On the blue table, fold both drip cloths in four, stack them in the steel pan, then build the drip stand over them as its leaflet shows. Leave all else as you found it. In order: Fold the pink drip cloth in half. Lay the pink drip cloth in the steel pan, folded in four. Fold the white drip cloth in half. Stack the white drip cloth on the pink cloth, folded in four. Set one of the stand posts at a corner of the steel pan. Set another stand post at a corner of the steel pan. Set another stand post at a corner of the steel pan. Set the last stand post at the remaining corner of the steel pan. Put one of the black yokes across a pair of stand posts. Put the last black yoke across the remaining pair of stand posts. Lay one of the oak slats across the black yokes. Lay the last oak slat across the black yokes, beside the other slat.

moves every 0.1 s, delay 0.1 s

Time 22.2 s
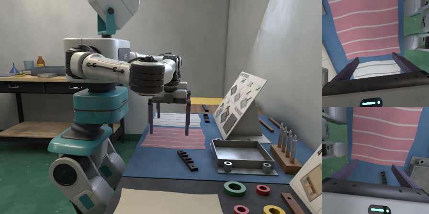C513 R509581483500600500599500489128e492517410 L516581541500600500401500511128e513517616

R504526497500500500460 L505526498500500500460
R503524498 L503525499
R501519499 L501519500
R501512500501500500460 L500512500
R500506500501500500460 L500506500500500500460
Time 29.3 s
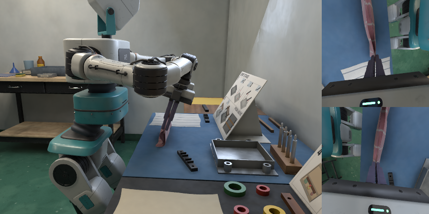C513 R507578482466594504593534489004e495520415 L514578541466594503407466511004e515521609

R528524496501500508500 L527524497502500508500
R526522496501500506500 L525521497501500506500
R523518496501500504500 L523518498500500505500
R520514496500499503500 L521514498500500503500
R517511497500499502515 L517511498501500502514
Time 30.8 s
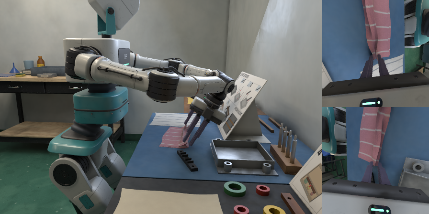C513 R528587480454588507588547488019e502522425 L535587539453588506413452512018e520520593

R486489508501515492500 L511488492496512493500
R483492509501516492500 L508492491495514492500
R483496511500516492500 L507496490494515492500
R484498512500516492503 L505498489493515493503
R485499512500517492500 L505499489493515495500
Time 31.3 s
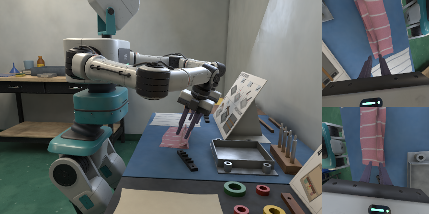C513 R520583485472594518587532463029e493520412 L540583533468594508414467538028e521516591

R485499512499517492500 L504499489493515495504
R485499512499516493500 L502498488493515496500
R486499513499516493503 L501498488493515496500
R488499514499517493500 L500499487493516497500
R489498514498518494504 L499499487493516498503
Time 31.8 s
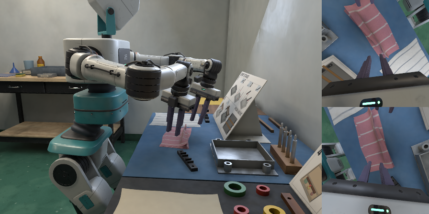C513 R512582492494597522575519437032e489519407 L542582527478597503427481566032e521516591

R490498514498518494500 L498499488493516499500
R491499514498517494500 L496499488494516500503
R491499514498517495500 L495499487494516500500
R492499514498518495503 L495499487494516501500
R494499514498518495500 L493499489495516502500
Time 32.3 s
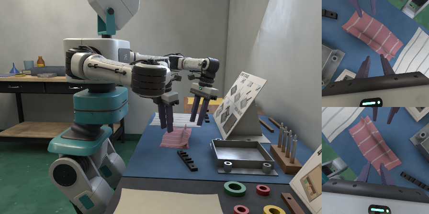C513 R506581500512598517551509415039e495518415 L540581520479598498451492587038e521517589

R495498514498518495503 L492499489495517502504
R496498513498518496500e518496529 L491499489496517502500
R496499513499518496500 L490498489496517503503
R497499512499518496500 L490498490497517503500
R498499512499518496504 L490499491498516503500
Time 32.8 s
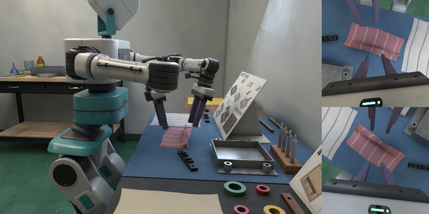C513 R504580507525597507520502402042e505517431 L535580514473596497482498598045e521518583

R499499511499518496500 L489499492498516504500
R500499510499517496500e510492529 L488499493499516504500
R500499507499513497500e507487524 L490499494500513502500
R500499505499509498500e505489515 L494499496500508501500
Re502494508 L497499498500504501500
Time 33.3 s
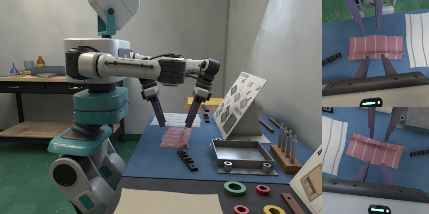C513 R503580512532595497491500400046e509514445 L529580510468595504510500600045e521518576

R500499500500501500500 L499500500
hold
hold
R504504501500500498500 L496503501500500503540
R510509501500500495500 L491507503500500506540
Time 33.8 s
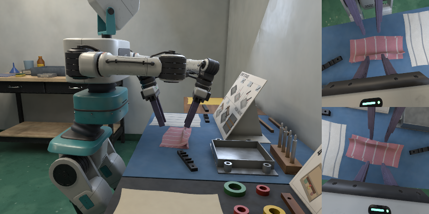C513 R503580513533594496488500401046e509513446 L529580510467594504512500599045e521519576

R515514500499500492500 L485511504501500510540
R518517500499500490500 L482514505502499512540
R515518500499500491500 L484516504502500511521
R510518500499500494500 L488516503501500508500
R505516501 L493515502500500504500
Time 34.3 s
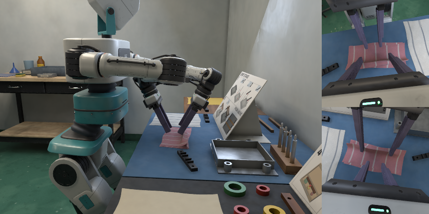C513 R511588513546588494488500401046e509517449 L521587512450586506512500599100e520526574

R501512500 L498513501
R500507499 L507508499500500498500
L515503498500500495500
R500502500500500500500 L520501498499500494500
R500502500500500500497 L521501497499500494500
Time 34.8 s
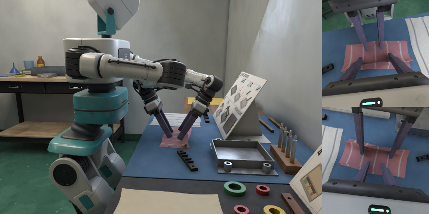C513 R512592513548588494488500401046e509519449 L524592512452588506512500599100e520527573

R500502499500500500490 L520501497499500494500
R500500499500500501490 L518500497499500494500
R498494500500500502490 L512494499
R496485500500500503505 L505487500500500497494
R492477501501500507500 L501480500500500496500
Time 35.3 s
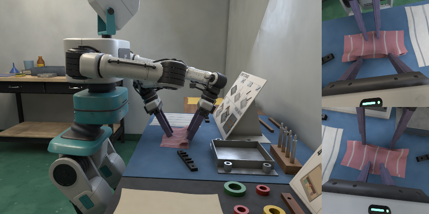C513 R511590513546588495488500401037e509517448 L533590510460591505512500599100e520523572

R488475502501500511500 L499476500499500495500
R488479502501500510500 L499479500499500495494
R490485501501500507500 L499485500500500496500
R495493500 L499492500500500498494
R499498500500500501500
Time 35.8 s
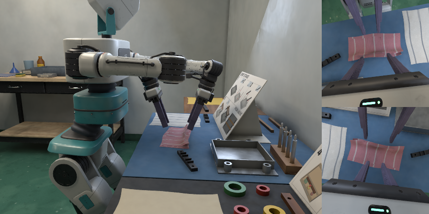C513 R506580513533594496488500401045e509514445 L532580510468595504512500599082e521518576

L500500500500500500494
hold
L500500500500500500494
hold
L500500500500500500494
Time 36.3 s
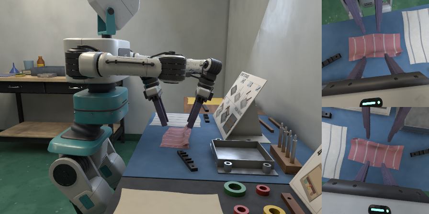C513 R506580513532595496488500401045e509514445 L532580510468595504512500599070e521518576

hold
L500500500500500500494
hold
L500500500500500500494
hold
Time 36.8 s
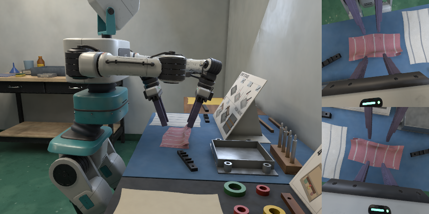C513 R506580514532595496488500401045e509514445 L532580510468595504512500599052e521518576

L500500500500500500493
hold
R500501500 L499501500
R500506500500501499500 L496506500500501501500
R501513501500503498500e501503505 L492512501500502503500
